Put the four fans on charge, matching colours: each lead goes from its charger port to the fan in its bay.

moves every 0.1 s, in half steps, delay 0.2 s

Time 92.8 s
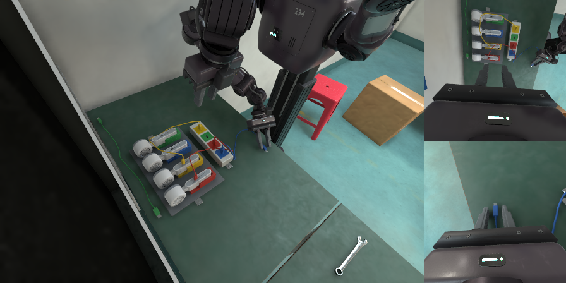C552 R572680385524567430406500467029e492596461 L503585348487598517579500562029e585522365

R502500501500500500471
hold
hold
hold
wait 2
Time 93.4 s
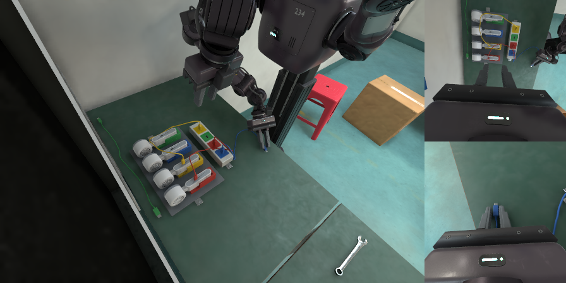C552 R572681385525567430406500467012e492596461 L503585348487598518579500562029e585522365

hold
R499500502
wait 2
R499486502
R499468502
R502440501498494505500
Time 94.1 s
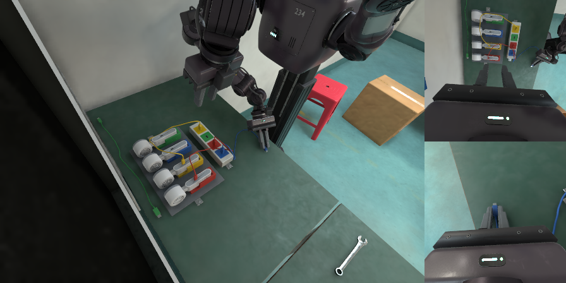C552 R572681385525567430406500467011e492596461 L503585348487598518579500562029e585522365

R501420503495482515500e482438496
R495412502490464533500e483410488
R485416500485448548500e489390486
R457434494481438557500e489384504
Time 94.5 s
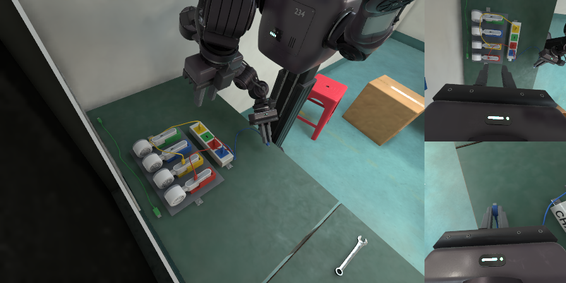C552 R572669385525567430408494461011e489588461 L503585348487598518579500562029e585522365

R426454489480432561500e488386523
R403468486478430560500e487406540
R391474485476428559500e477452562
R388476486476428559500e469490576
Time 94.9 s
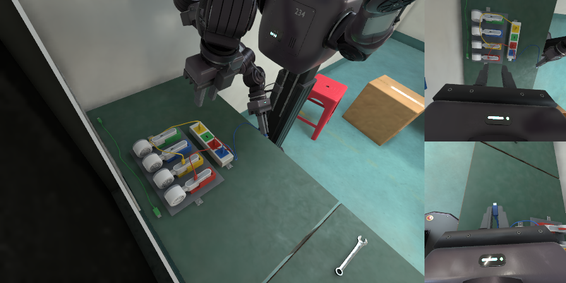C552 R562654384528569433445455430011e486564462 L503585347487598518579500562029e585522365

R388476486474428559500e475498568
R389478484474428559500e484494552
R390478482473428558500e490492537
R392478483471426557500e492498527
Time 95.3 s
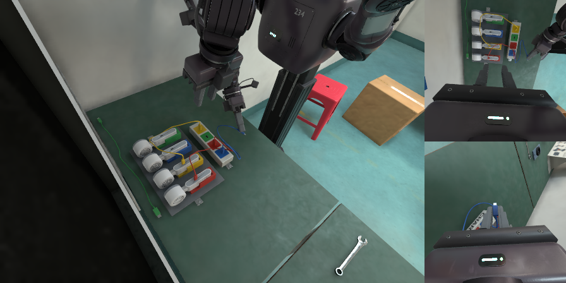C552 R537649380532571437512431429011e481557476 L503585348487598517579500562029e585522365

R391478485471426557500e496498518
R391478485471426555500e500496504
R391478485470426554500e502500490
R397486486468426554500e503508479
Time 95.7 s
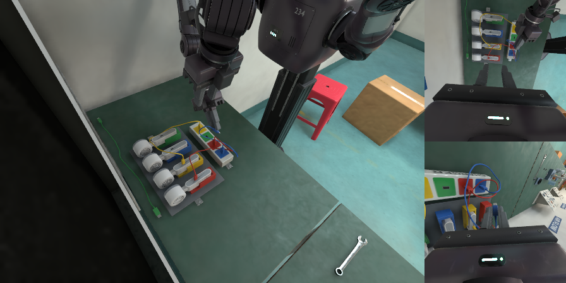C552 R513644376536572441572438469011e479555483 L503585348487598518579500562029e585522365

R407502488468426554500e505516469
R424524489469430550500e505528463
R440542491473438543500e506540457
R449550493481456529500e508544458
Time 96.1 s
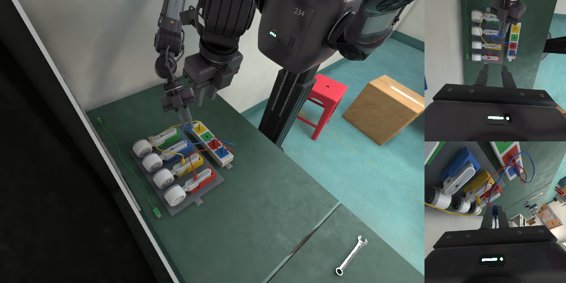C552 R489642373539573444592473528011e480556480 L503585348487598517579500562029e585522365

R454550495489476515500e509552460
R467538496495490507500e504546471
R479524497
hold
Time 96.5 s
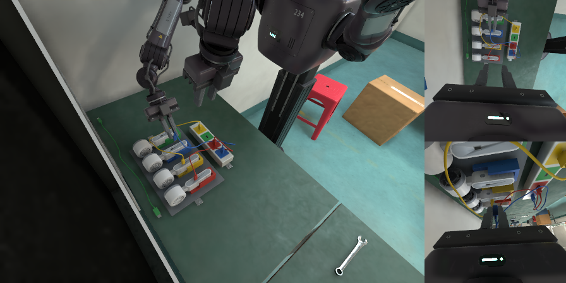C552 R477652370542574447580498561011e481565473 L503585348487598517579500562029e585522365

R499500502
hold
hold
R503508503
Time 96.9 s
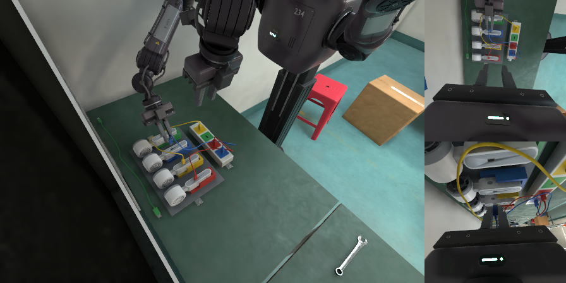C552 R474656370541574447579500561011e482568471 L503585348487598517579500562029e585522365

R503518503
R505526504
R505528504
R503524503
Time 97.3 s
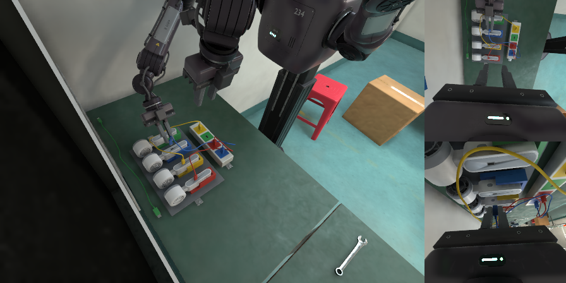C552 R474658370541574447579500561011e482569470 L503585348487598517579500562029e585522365

R503520503
R504516502
R504514502
R504520502
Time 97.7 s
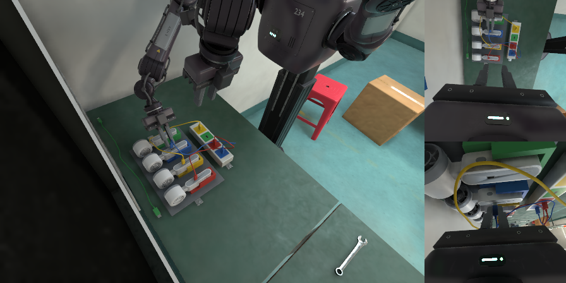C552 R474664371541574447579500561011e482573469 L503585348487598517579500562029e585522365

R504528502
R504526502
R503526503
hold
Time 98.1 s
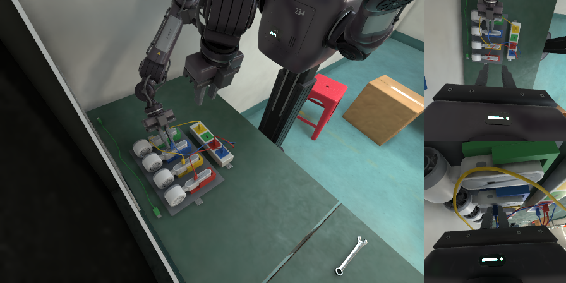C552 R474665371542573446579500561011e483575469 L503585348487598517579500562029e585522365

R504524502
R504514502
R504504502
R504502502
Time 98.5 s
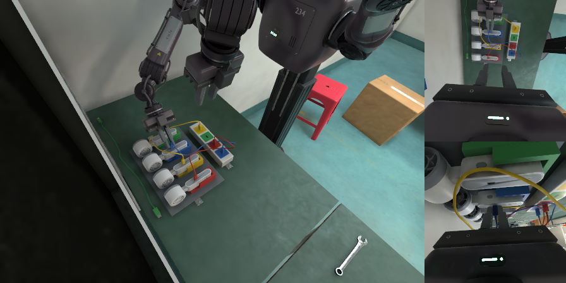C552 R474665371542573446579500562011e483576468 L503585348487598517579500562029e584522365

hold
hold
hold
R504498502500500500500
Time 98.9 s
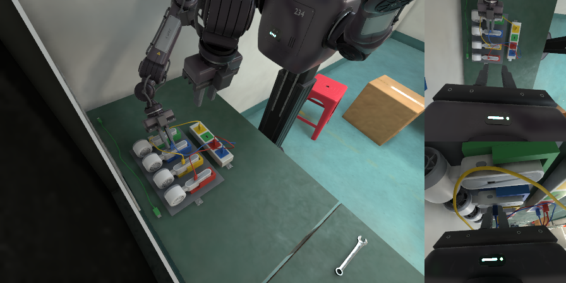C552 R474665370542574447579500561011e483574469 L503585348487598517579500562029e585522365

hold
hold
hold
R502498501500500500514
